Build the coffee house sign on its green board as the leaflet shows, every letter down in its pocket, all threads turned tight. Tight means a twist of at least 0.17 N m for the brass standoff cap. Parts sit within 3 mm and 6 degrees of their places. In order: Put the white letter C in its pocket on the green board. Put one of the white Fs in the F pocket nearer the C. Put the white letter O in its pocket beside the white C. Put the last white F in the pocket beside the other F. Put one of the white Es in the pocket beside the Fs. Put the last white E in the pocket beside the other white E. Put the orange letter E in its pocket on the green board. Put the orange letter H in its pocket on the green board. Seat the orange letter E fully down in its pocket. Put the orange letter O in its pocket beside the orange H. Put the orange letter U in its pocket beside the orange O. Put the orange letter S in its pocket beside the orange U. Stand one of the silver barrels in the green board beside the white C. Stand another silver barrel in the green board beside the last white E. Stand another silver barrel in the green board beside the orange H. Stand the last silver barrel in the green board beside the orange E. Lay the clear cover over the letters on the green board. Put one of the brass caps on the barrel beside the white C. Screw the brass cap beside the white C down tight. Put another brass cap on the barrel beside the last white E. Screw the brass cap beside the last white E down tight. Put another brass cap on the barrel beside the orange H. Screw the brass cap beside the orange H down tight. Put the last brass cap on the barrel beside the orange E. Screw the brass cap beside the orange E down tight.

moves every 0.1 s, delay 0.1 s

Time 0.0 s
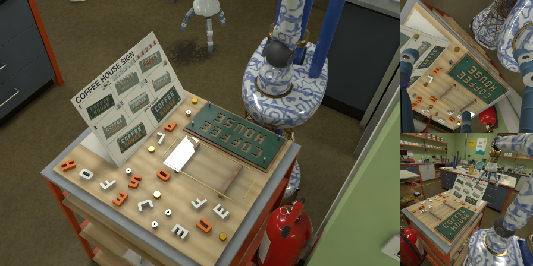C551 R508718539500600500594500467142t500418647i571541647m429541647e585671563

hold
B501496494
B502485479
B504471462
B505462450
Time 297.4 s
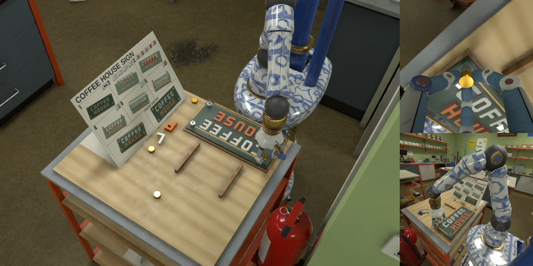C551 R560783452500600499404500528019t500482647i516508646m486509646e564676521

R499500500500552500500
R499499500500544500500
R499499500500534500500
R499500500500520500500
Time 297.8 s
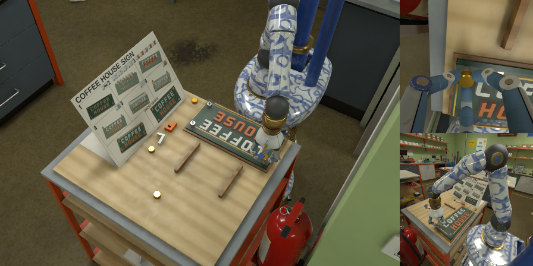C551 R560783452500600500446500584019t500482646i515509646m485509646e567676521

hold
Rt500514493i486493493
hold
Rt500510495i490495495m512492493
R499499500500498500500t500503498i496498498m504497498
R499499500500496500500t500499500i501500500m499500500
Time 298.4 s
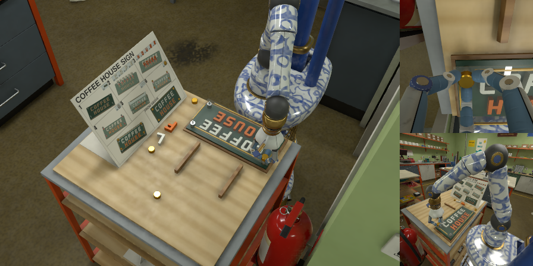C551 R560783452500600499456500590019t500482646i515509646m485509647e567676521

R499500500500486500500t500499500i501501500m499501500
R500500500500473500500t500499500i502501500m499501500
R500500500500461500500t500498500i502501500m499501500
R500500500500451501500t500496500i503502500m498502500
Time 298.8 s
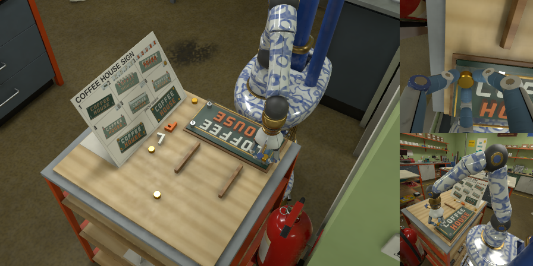C551 R560783452500600499438500578024t500480647i517510646m482510647e567676521

R500500500500447501500t500497500i502501500
R500500501500447500500m498502500e490500501
R500500501500447500500i501500501
R500499500500447500500i501501501m499500500
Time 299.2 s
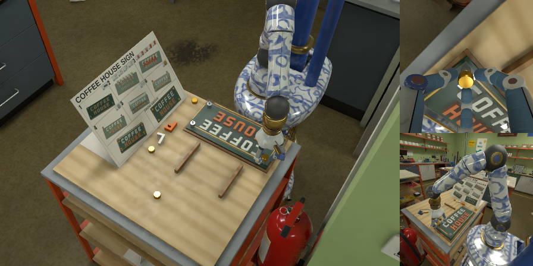C551 R560783452500600499401500513030t500476647i519511646m481512647e564676521

R500499500500447500500
R500500500500446500500
R500500500500446500500i501500500
R500500500500446500500
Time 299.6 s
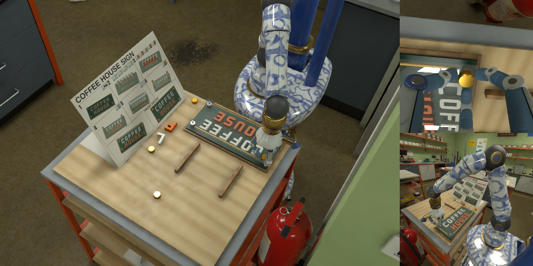C551 R560783452500600499422499437031t500476647i520512647m480512647e561676521

R500500500500447501500
R500500500500447501500
R500500500501447500500
R500500500501447500500
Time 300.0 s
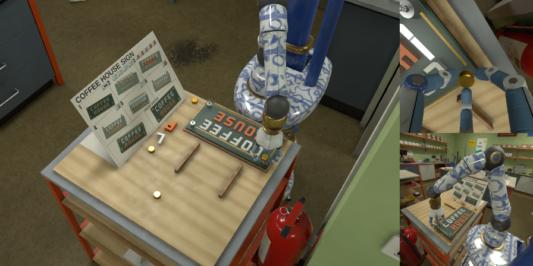C551 R560783452500600499492499400031t500476647i521512647m480512647e558677522

R500500500500446500500e487503501
R500500500500446500500
R499500500500447500500
R500500500500446501500
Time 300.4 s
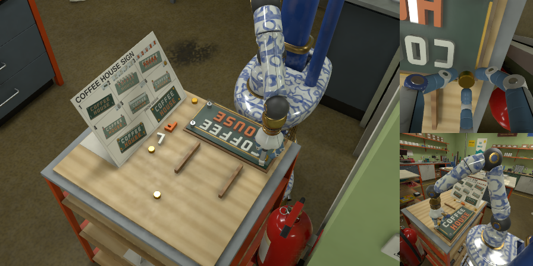C551 R560783452500600500567499426031t500476647i521512647m480512647e553678522

R500500500500446501500
R501499500500447500500
R501500500500447500500
R500500500500446500500
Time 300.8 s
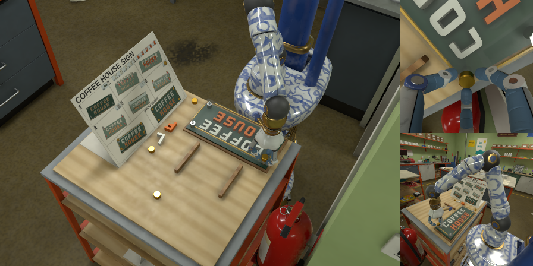C551 R560783452500600500600500497031t500476647i521512647m480512647e548679522

R500500500500446500500e479509500
R500500500500447500500
R500500501500447500500
R500500500500448500500
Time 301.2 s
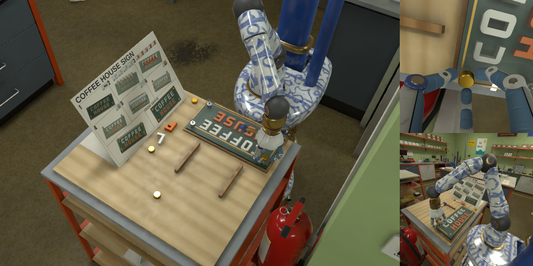C551 R560783452500600500571500571031t500476647i521512647m480512647e539683522

R500500500500456500500
R500500500500466500500
R500500500500481500500
hold
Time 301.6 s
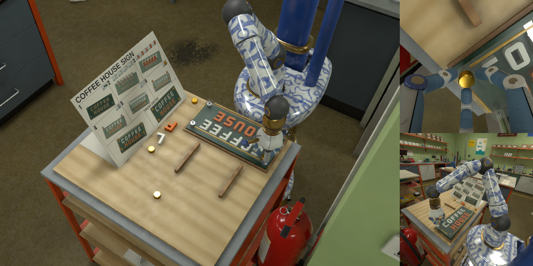C551 R560783452500600500512500599031t500476647i521512647m480512647e532687521

R500500500500499500500
hold
hold
R500499501500502500500t500503500i497499500m503498500
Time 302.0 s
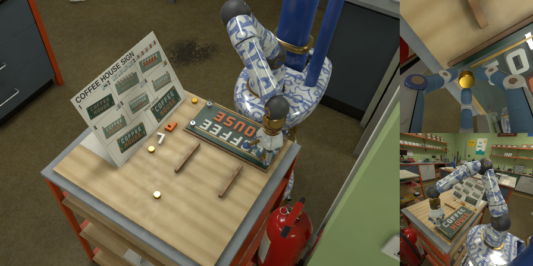C551 R560783452500600500506500600031t500476647i521512647m480512647e531688521

Rt500505500i495497500m505497500
R500499501500503500500t500505500m505497500
R500500500500505500500t500505500i495497500m506497500
R500500500500513500500t500500499i495497500m506497500
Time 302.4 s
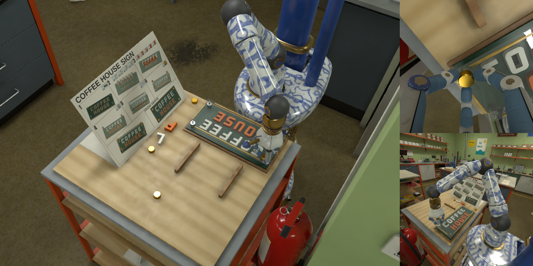C551 R560783452500600500509500600023t500480647i517510647m483510647e531687521

R500500500500524500500t500504498i495498498m505497497
R500500500500537500500t500509496i489495494m510493493
R500500500500548500500t500514494i483492490m515489489
R500500500500553500500t500514494i483492490m516488490
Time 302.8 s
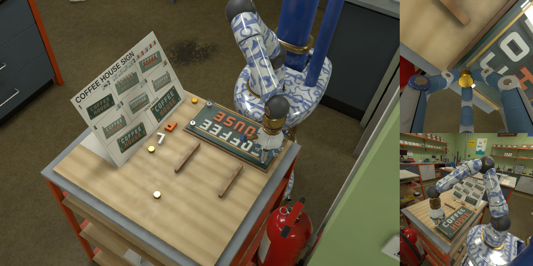C551 R560783452500600500543500590021t500481647i516508647m485510647e536685522

R500499500500554500500
R499499500500554500500i484492491
R499499500500554500500
R499499500500554500500
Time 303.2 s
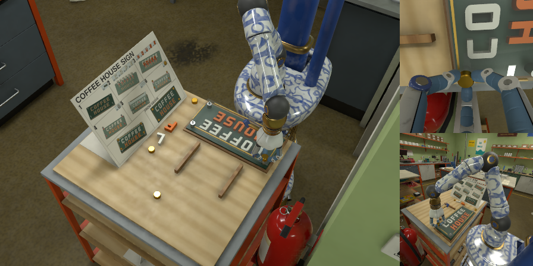C551 R560783452500600500595500532019t500482646i515508646m485509647e545680522

R499499500500553500500
R499499501500553500500
R499499501501554500500
R499499501501554500500
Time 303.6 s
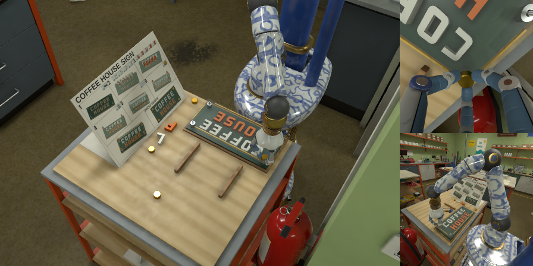C551 R560783452500600499588500453019t500482646i515509646m485510647e552678522

R499499501500553500500
R499499501500553500500m515487490
R500499501500554500500e505499499
R499499501500554500500
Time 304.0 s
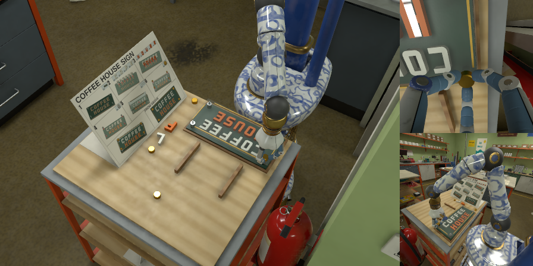C551 R560783452500600500527500404019t500482646i515509646m486510647e557677521

R499499501500553500500
R500499501500554500500
R500499501500554500500
R500499501500553500500
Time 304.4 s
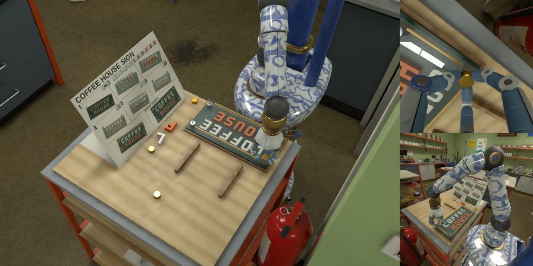C551 R560783452500600500448500415019t500482646i515509646m486510647e559677521

R499499501500553500500
R499499501500554500500
R500499501500553500500
R500499501500554500500i483492491m514487491
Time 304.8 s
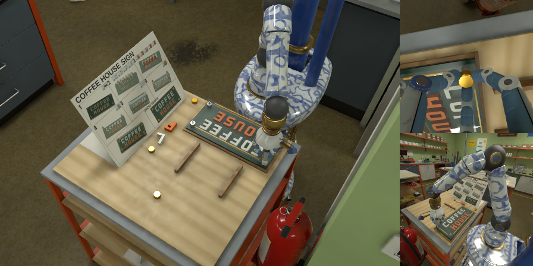C551 R560784452500600500402500479019t500482647i516508646m486509646e563676521

R500499500500554500500
R500499500500553500500
R500499500500552500500
R500499500500545500500
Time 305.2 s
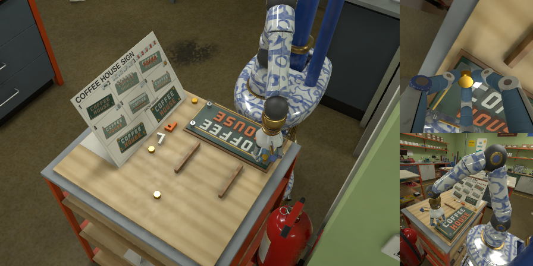C551 R560784452500600500418500557019t500482647i515509646m485509647e565676521

R500499500500534500500
R500499500500519500500
hold
hold
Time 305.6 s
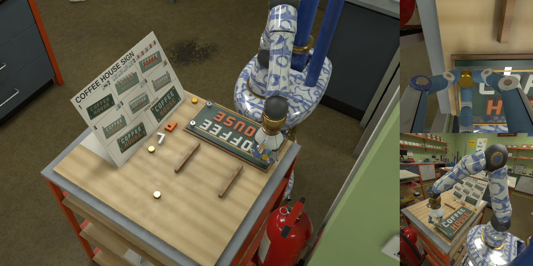C551 R560784452500600500456500590019t500482647i515509646m485509647e567676521

hold
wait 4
Rt500507497i492495496m508493496
R500498500500496500500t500499500i499500500m501500500
R500499500500486500500i501500500m499500500
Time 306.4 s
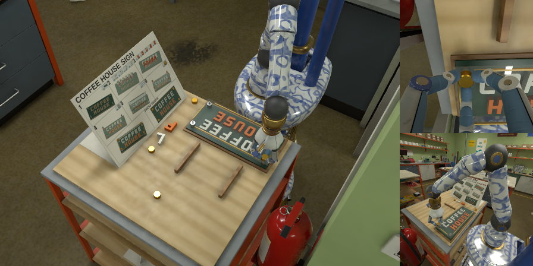C551 R560784452500600500457500590020t500482647i515509646m485509647e567676520

R500499500500474500500t500499500i501501500m499501500
R500499500500461500500t500498499i502501499m499501499
R499500500499451500500t500497499i502501499m498502499
R499500500499447500500t500496500i504502499m496502499
